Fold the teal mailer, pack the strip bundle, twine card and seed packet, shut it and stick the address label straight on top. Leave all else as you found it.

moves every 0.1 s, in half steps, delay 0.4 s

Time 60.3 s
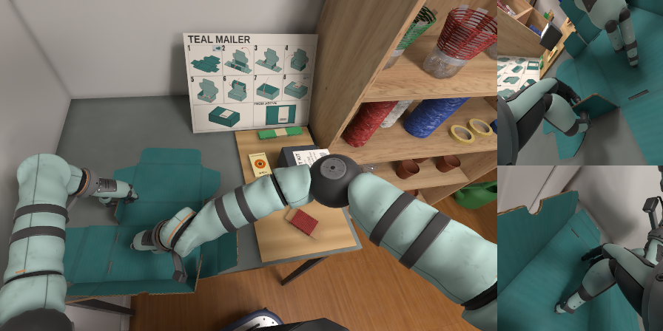C555 R458660291500599511400499507062t513487602i513587604m505537562e546585302 L434654318491599506407494464003t515474591i516455592m505463562e442603243

Lt502483491i502511493
Lm500500497
Lt502482490i502512492
hold
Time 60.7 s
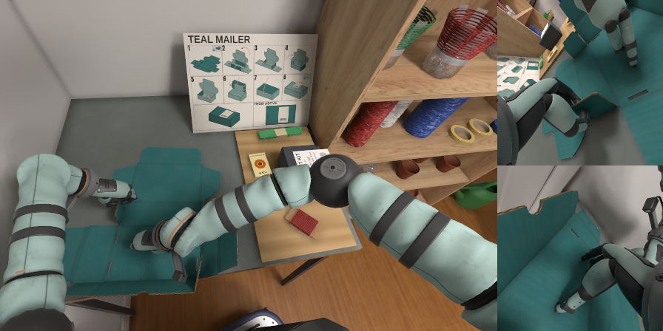C555 R458660291500599511400499507062t513487602i513587604m505537562e546585302 L434654318491599505407493464000t515473590i517459589m505462561e442603243

L501498498502500501500m500500498
L501494494504500502500i502512491m500500498
L499490488505500503500
L501486480508500502500m500500498
L503484472510500503500
L503484466512500504500
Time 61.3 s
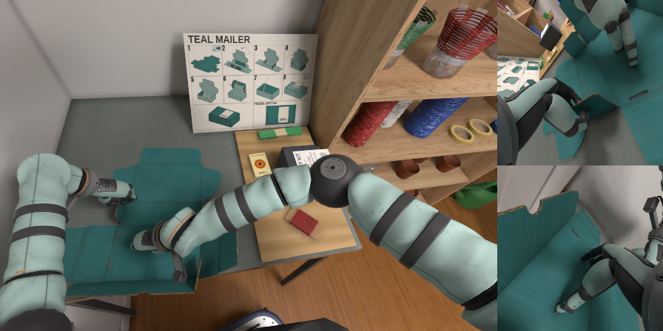C555 R458660291500599511400499507062t513487602i513587604m505537562e546585302 L434654318490599506407493464000t515473591i517460590m505462558e442603243

L504486460512500504500m500500498
Rt503510502 L503492457512500504500
L503498457512500504500e497536447
Ri500486503 L503506457511502505500e503536448
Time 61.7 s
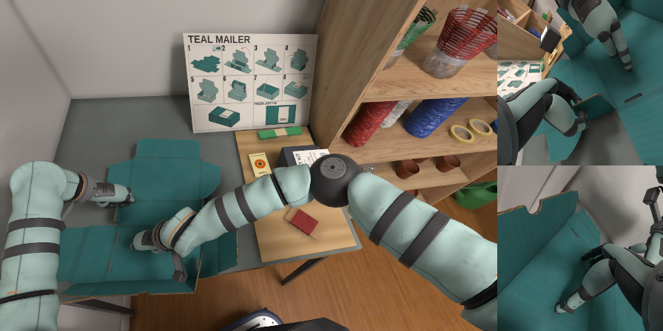C555 R458660291500599510400499507062t513487602i513587604m505537562e546585302 L434652314488599512407493464000t513471591i517459590m505461556e439609235

L502512459511502505500i503513489m500501499
L502518465510500503500t506485491
L501522471510500503500
L501524476507502504500
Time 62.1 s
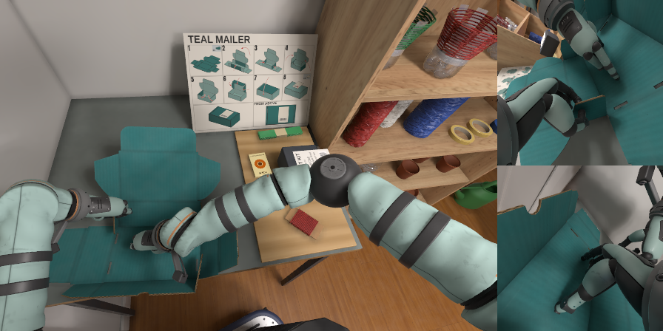C555 R458660291500599510400499507062t513487602i514588604m505537562e546585302 L435649306485596521407493463000t512470590i517459591m505461554e437617222

L501522485504500502500
L500518491502500501500
L498514495502500501500
hold
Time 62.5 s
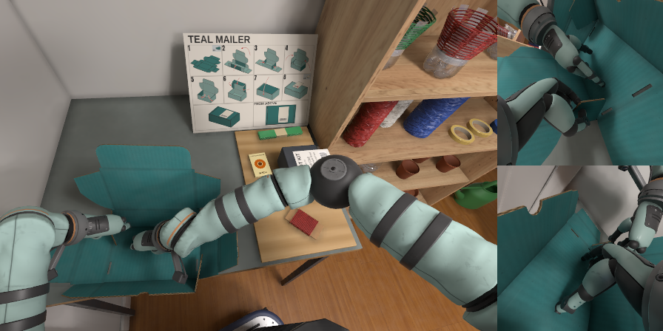C555 R458660291500599511400499507062t513488602i513587604m505537562e546585302 L436651299482594530407493463000t513471590i516459590m505462553e437624212

hold
hold
hold
hold
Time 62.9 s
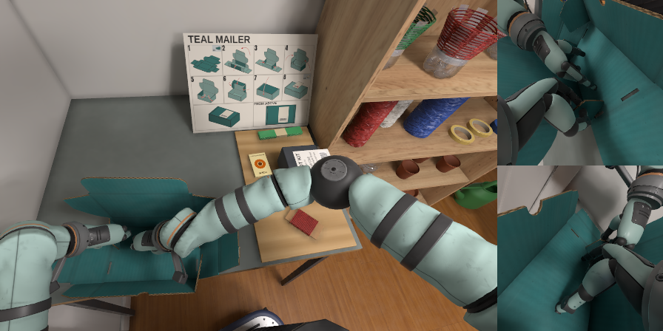C555 R458660291500599511400499507062t513488602i513587604m505537562e546585302 L436654296480592533407493464000t515471590i517460590m505462553e439626208

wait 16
Lt503485492
Ri500487503
hold
hold
hold
hold
hold
hold
hold
hold
hold
hold
hold
Ri501487502
hold
hold
Ri501487503
hold
hold
Rt504509502
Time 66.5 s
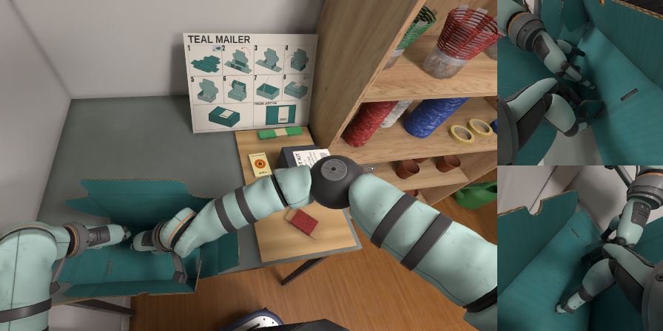C555 R458660291500599511400499507062t513488602i513587604m505537562e546585302 L436654296480592533407493464000t515471590i517460589m505462553e439626208

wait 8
Re511532496
R502518501e524562492
Ri502487503e531584486
Re532590476
Re528590467 L497508501t502485493i503513489
Re524586456
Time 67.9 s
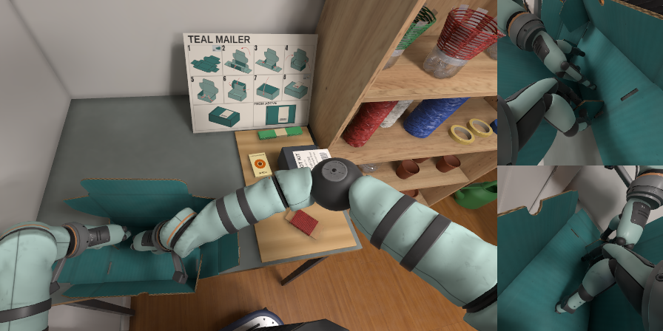C555 R458660291500599511400499507061t513488602i513586604m505537562e546587302 L436654296480592533407493464000t515471590i517460589m505462553e439626208

R503518499t503507501e518582449
Re513570446
R504518502
Rt504506501
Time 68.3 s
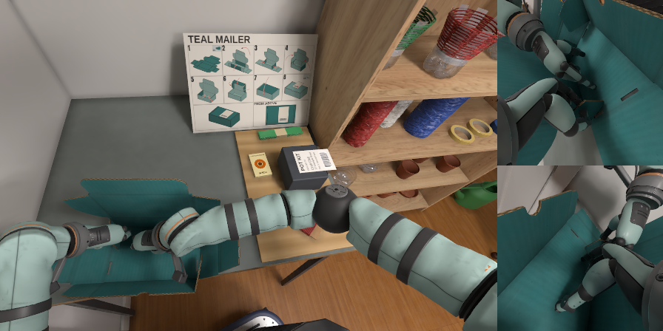C555 R458660291500599510400499507060t513489602i513586605m505537562e552603298 L437654296480592533407493464000t515472590i517460589m505462553e439626208

Re505514489
Ri501488502
Rt503505501
hold
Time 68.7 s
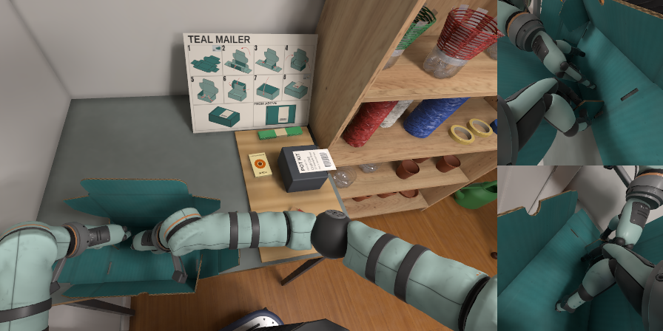C555 R458660291500599510400499507059t513489602i513586605m505537562e554615290 L436654296480592533407493464000t515472590i517460589m505462553e439626208

hold
hold
hold
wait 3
Rt500501501i500504499
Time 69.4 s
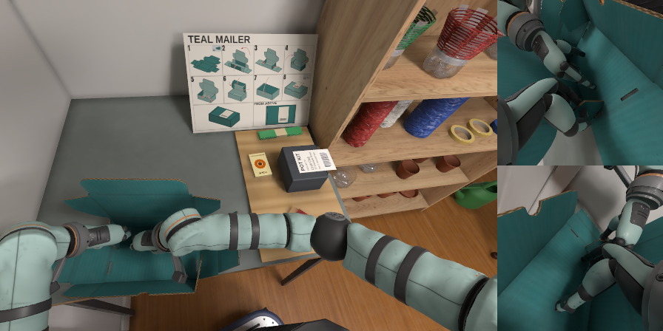C555 R458660291499599511400499507060t513489602i513585605m505537562e554616289 L436654296480592533407493464000t515472590i517460589m505462553e439626208

Ri501504499m500500503
Ri502504499m500501517
Rt500501501i504502500m499518536
Rm498546538
Rm499546525
Ri504501500m500533507
Rm500523502
Ri503500500m500525500
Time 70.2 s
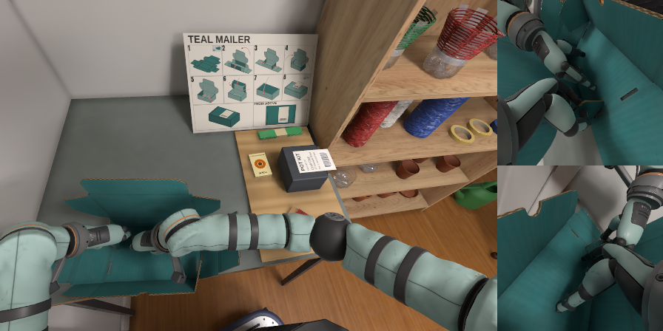C555 R458660291500599510400499507061t512489603i513588604m505536573e554615289 L436654296480592533407493464000t515472590i517460589m505462553e439626208

Rt501499500m500525500
Rm501524499
Rm501521498
R504510502t501502501i500497501m501506500 Lt503483493i504514488
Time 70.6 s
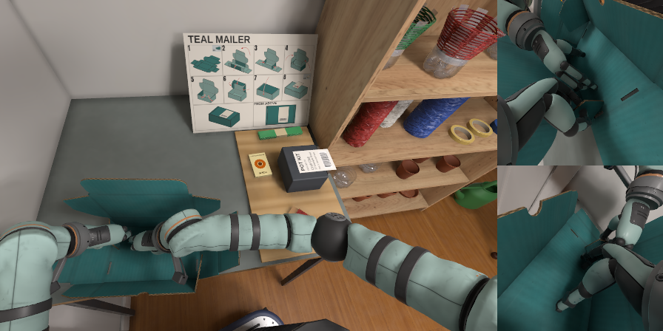C555 R458660291499599511400498508078t512490603i517589604m503572603e554616289 L437654296480592533407493464000t515472590i517460589m505462553e439626208

R505472503t501505502i500494502m500492502 L497504505t503482492i504515487
R504426504t501513503i499488503m499485502 L500500509t503482491
R502396501t501520503i499485503m499485501 L501500507
R503382499t500498500i500502500m498501499 Lt502481488i503514490
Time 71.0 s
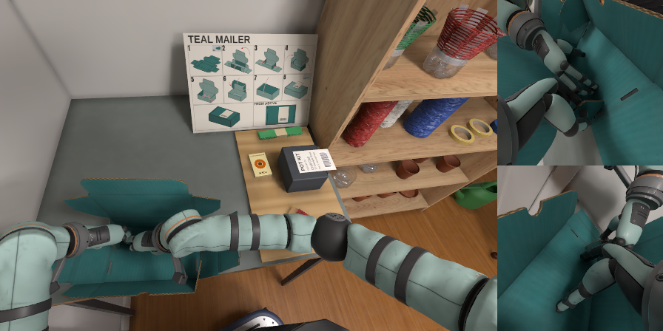C555 R458660291499599511400499508081t512489603i518589604m504596604e554616289 L436654296481592533407493464000t515472590i517460589m505462553e439626208

R504374500500504504500m498512498e489452532
R511392496499506502500i500509498m497517497e493438541
R513440497i500503499m499506499e501458530
R509482500498502499500m499501500
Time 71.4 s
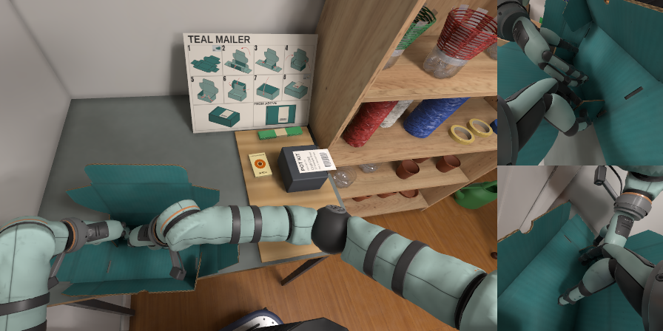C555 R459649291501599510400501507064t513501606i517579607m506575607e554613292 L436653298482593532407495463000t515471591i517460589m505462553e438625210

R504496500m500498501
hold
L503496499
hold
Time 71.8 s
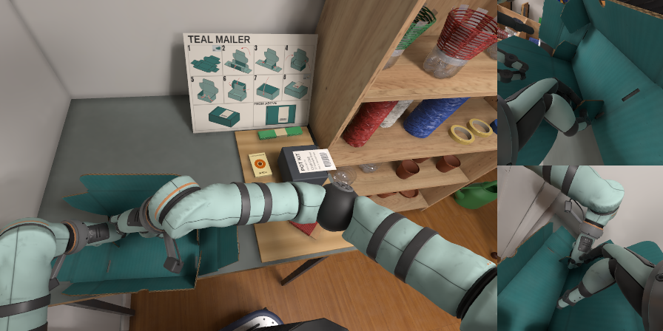C555 R460629291500599511400499509081t513493604i518585605m503589604e554602299 L436654297481593533407494464000t515471591i517460590m505462553e438626209

hold
hold
Li503514488
R504498500
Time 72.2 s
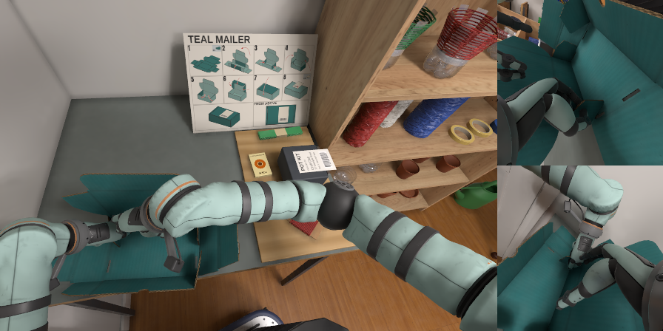C555 R460628291500599510400499510081t513493604i518586605m503587605e553602300 L436654297481592533407493464000t515471591i517460590m505462553e438626209

R532490494498508499500e519494516 L501504498
R570478485496522498500e542496527 L501508498
R594480482496528496500
R601488481494532495500
R604492480492534494500
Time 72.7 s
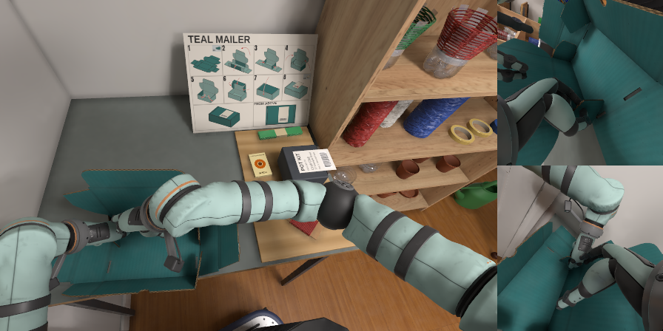C555 R461628291500599510400499510081t513493604i518586605m503587605e554602300 L436653298481592533407493464000t515471591i517459590m505462553e438626209

R604494480493532492500
R604494480493532492500
R606494479493534492500
R605496482495530493500
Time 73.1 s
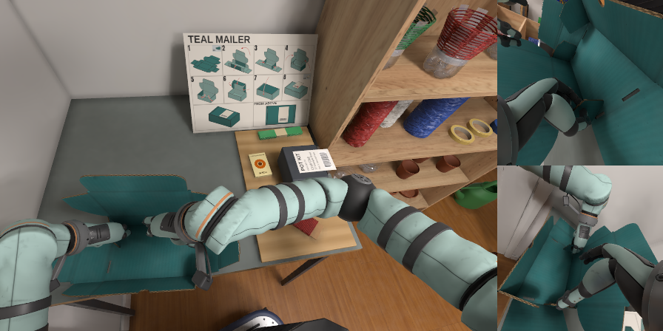C555 R479625287503600507404501529081t513493604i518586605m503587605e565603305 L436654297480592533407493464000t515471591i517459590m505462553e439626208

R605500487495524493500
R589522495496514496500e572506502
R569548500497506496500e575544479
R542540501
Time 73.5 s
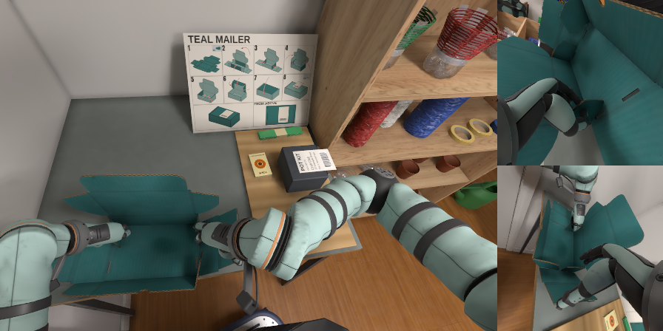C555 R502624282507600500415506552081t513493604i518586605m503587605e577602310 L436654297481592533407493463000t515471591i517459590m505462553e439626208

R516516499
R503502499501500498500
hold
hold
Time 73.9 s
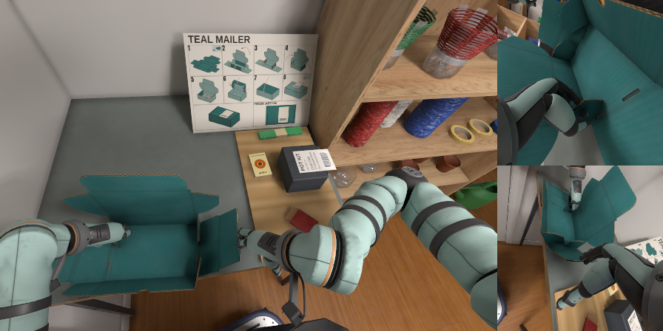C555 R521629281509600496421509561081t513493604i518586605m503587605e593604310 L436654297480592533407493463000t515471591i517459590m505462553e439626209

R500498500 L501502503
L500502504
L500502504
L499502502
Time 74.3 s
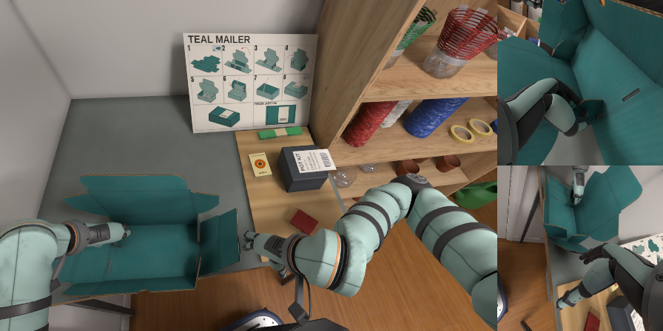C555 R523631281510599497422510561081t513493604i518586605m503587605e596605309 L436654297480592533407493463000t515471591i517459590m505462553e439626209

hold
hold
L499502502
L499500502
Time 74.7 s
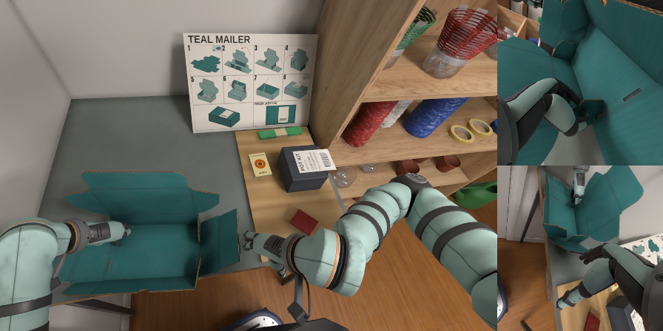C555 R523631281510599497422510561081t513493604i518586605m503587605e596605309 L436653298480592533407493464000t515471591i517459590m505462553e438626209

hold
L499502502
hold
hold
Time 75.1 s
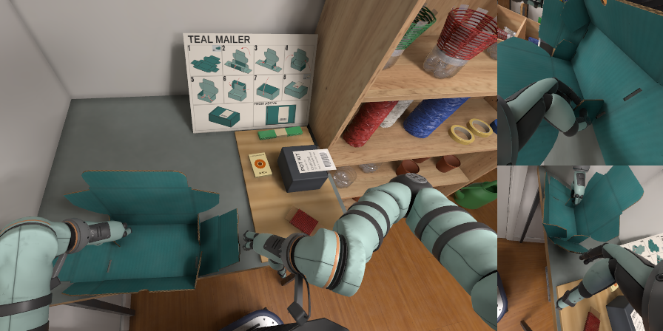C555 R523631281510599497422510561081t513493604i518586605m503587605e596605309 L436653298480592533407493464000t515471591i517459590m505462553e438626209

R488528501506510510500
R475554501513518520500
R460530496514516518500
R446494491513514515500
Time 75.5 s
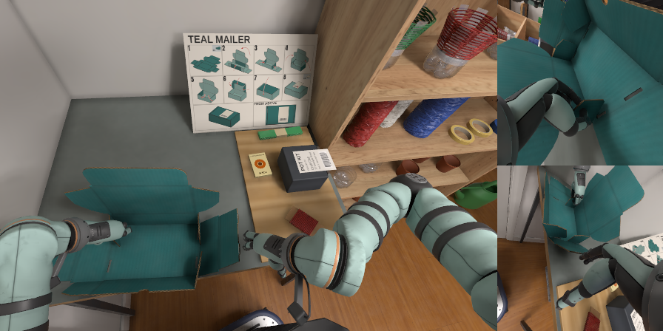C555 R523631281510599497422510561081t513493604i518586605m503587605e596605309 L436653298480592533407493464000t515471591i517459590m505462553e438625209

R441480489511514514500
R442480487512514512500
R456488490512514512500
R470498492512512512500
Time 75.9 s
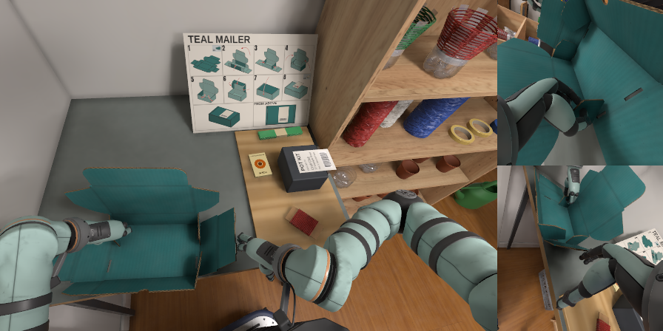C555 R517638281500600503427498569081t513493604i518586605m503586605e594614303 L436653298480592533407493464000t515471591i517459590m505462553e438625209

R477504493512512512500
R479508492512514512500 Li503515488
R479508492513512511500
R479508492513512511500
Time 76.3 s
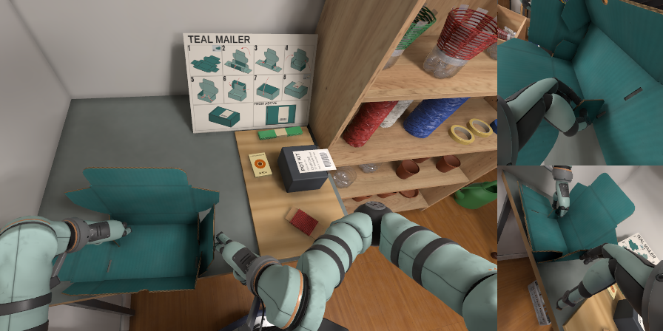C555 R505635279493599511435487575081t513493604i518586605m503586605e580620298 L436653298480592533407493464000t515471591i517459590m505462553e438625210

R480510495513512511500
R480512495513512511500
R480512495512514508500e477506480
R482514496512514508500
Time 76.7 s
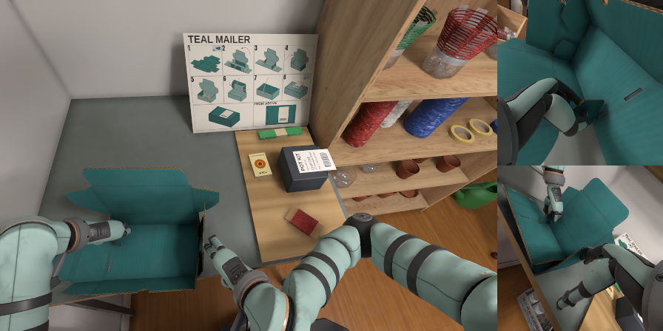C555 R499637278485596522446474580081t513493604i518586605m503586605e575623293 L436653298480592533407493464000t515471591i517459590m505462553e438625210

R482514496512514508500i501501500
R483514494510514507500
R485512495510514507500e486522460
R486512497513514506500e491524455
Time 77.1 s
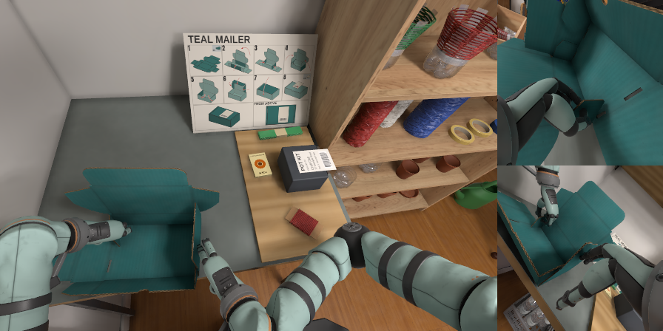C555 R494640277481593533456462582081t513493604i517586605m503586605e570626288 L436653298480592533407493464000t515471591i517460590m505462553e438625210

R486512497513514506500e489520459
R486512497513514506500i501498501e486516460
R485516499515518505500i502498501e480512459
R482518500517520506500i502497501
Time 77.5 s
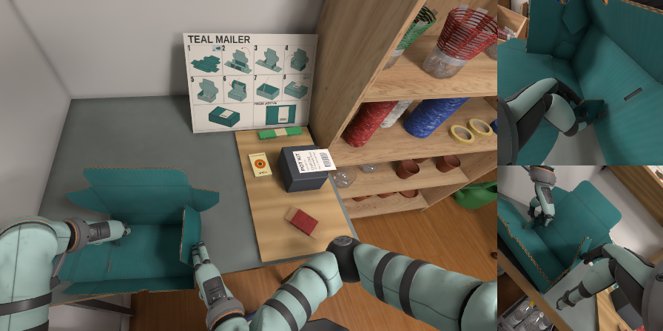C555 R490643277480588543468453582081t513493604i517587605m503586605e567629280 L436653298480592533407493464000t515471591i517460590m505462553e438625210

R488512501512512504500
R497506501502504501500i502496501
Ri503495502
hold
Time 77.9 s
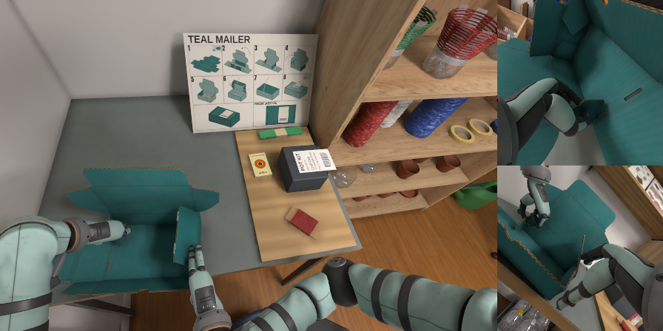C555 R487645276483582555482442580081t513493604i517588604m503586605e563633270 L436653298480592533407493464000t515471591i517460590m505462553e438625210

Ri502493502
hold
Ri501493502 Lt502482489i504515487
Ri501493502
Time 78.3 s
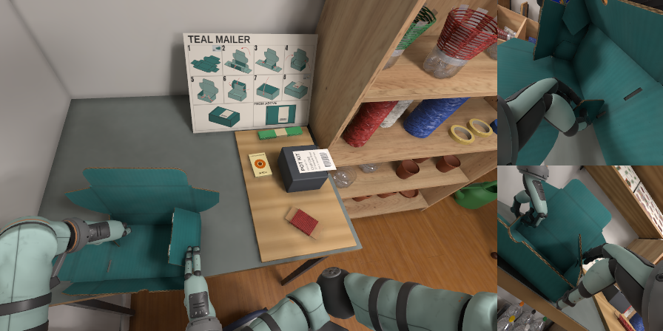C555 R486647276485578561488438577081t513493604i517589604m503586605e561634267 L436653298481592533407493464000t515471591i517460590m505462553e438625210

Ri501492502
Rt501506500
Rt503516501
Rt503521501
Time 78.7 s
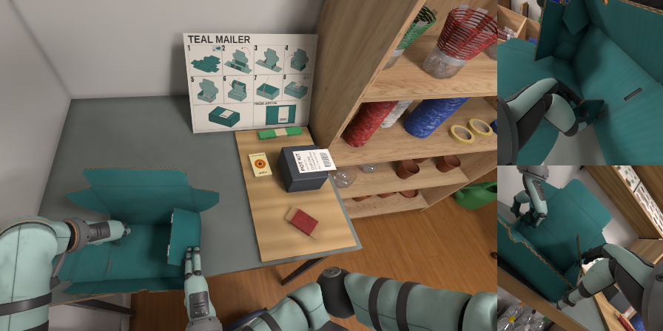C555 R486647276484578561488438577081t513493604i518588604m503586605e561634267 L436653298481592533407493464000t515471591i517459590m505462553e438625210

Rt504525499
Rt505531495
Rt505533491
Rt504529489
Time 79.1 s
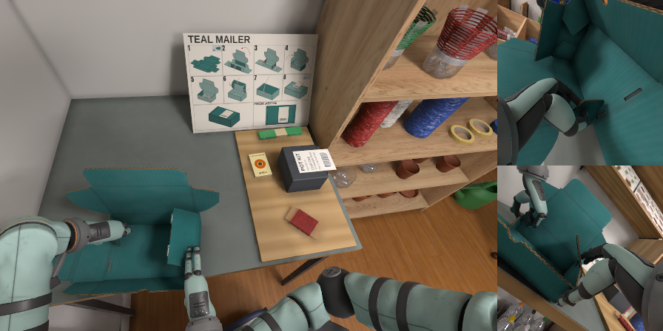C555 R485647276484578561488438577076t514499605i518588605m503586605e561634267 L436653298480592533407493464000t515471591i516459590m505462553e438625210

Rt502516494
Rt499496502
Rt496478507
hold
